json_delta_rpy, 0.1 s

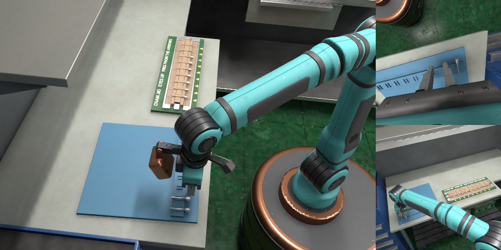R 601 260 56, 0 -1 -100, 17 98 0, 23. Camera 684 813 896, -7 -68 -73, -100 6 5

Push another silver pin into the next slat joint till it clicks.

{"arm": {"position": {"x": 0.0, "y": 0.4, "z": -0.8}}}
